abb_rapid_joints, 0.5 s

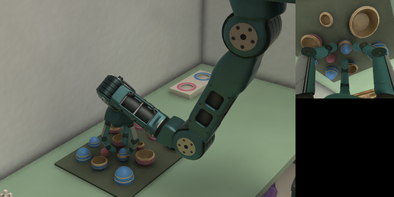R joints 1 17 99 -39 -100 -120, 481 -75 58, 0 0 -100, -28 96 0, 41, tips 0 -29 153, 25 14 153, -25 14 152. Torso joints 707. Base. Camera -201 954 869, 44 -77 -46, -88 -48 -3
MoveAbsJ [1.1,16.7,99.4,-38.6,-99.7,-119.6], vmax, fine, tool0;
g_MoveTo 40.8;
Set_thumb [0.0,-28.8,152.6];
Set_index [24.6,14.2,152.6];
Set_middle [-25.0,14.4,152.3];
Set_torso [707.5];
Set_base [0.0,0.0,0.0];

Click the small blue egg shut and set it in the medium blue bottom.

MoveAbsJ [3.4,30.4,82.7,-36.3,-94.3,-121.7], vmax, fine, tool0;
g_MoveTo 45.0;
Set_thumb [0.0,-30.5,152.6];
Set_index [27.0,15.4,152.7];
Set_middle [-26.9,15.9,152.3];
